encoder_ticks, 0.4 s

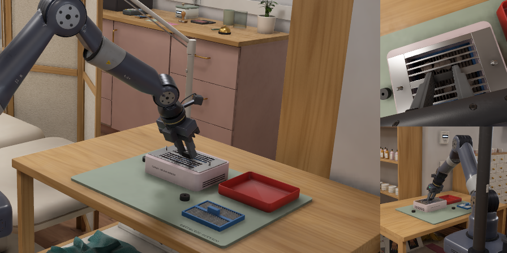R joints 15 49 72 19 33 -36, 677 -125 81, 48 5 -87, 12 -99 0, 31. Torso joints 521. Camera -476 -1352 688, 65 69 -30, 74 -67 6
2220,2605,2871,2268,2421,1637,31,521

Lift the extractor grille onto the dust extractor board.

2221,2591,2871,2261,2435,1645,0,521
